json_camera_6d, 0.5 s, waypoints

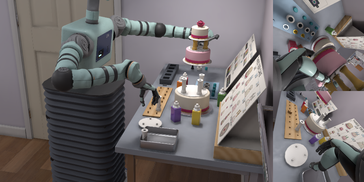R 54 54 1610, 0 93 38, 90 -16 40, 36, tips 12 15 104, 18 64 105, 3 64 105. L 356 -219 1996, -37 9 -93, 10 -99 -13, 68, tips 13 -1 106, 17 -82 105, 4 -82 106. Base. Camera 813, 0 -92 -39
{"right": {"position": [0.054, 0.054, 1.610], "rotation": [-0.431, -0.340, 0.836, 0.903, -0.162, 0.399], "gripper": 0.036, "thumb": [0.012, 0.015, 0.104], "index": [0.018, 0.064, 0.105], "middle": [0.003, 0.064, 0.105]}, "left": {"position": [0.356, -0.219, 1.996], "rotation": [0.925, 0.142, -0.352, 0.100, -0.986, -0.135], "gripper": 0.068, "thumb": [0.013, -0.001, 0.106], "index": [0.017, -0.082, 0.105], "middle": [0.004, -0.082, 0.106]}, "base": [0.000, 0.000, 0.000]}

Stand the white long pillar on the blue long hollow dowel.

{"right": {"position": [0.111, 0.003, 1.795], "rotation": [-0.431, -0.345, 0.834, 0.902, -0.166, 0.398], "gripper": 0.037, "thumb": [0.013, 0.015, 0.104], "index": [0.018, 0.064, 0.105], "middle": [0.003, 0.064, 0.105]}, "left": {"position": [0.356, -0.221, 1.996], "rotation": [0.925, 0.140, -0.353, 0.105, -0.988, -0.117], "gripper": 0.053, "thumb": [0.012, -0.024, 0.106], "index": [0.016, -0.054, 0.105], "middle": [0.004, -0.068, 0.106]}, "base": [0.000, 0.000, 0.000]}
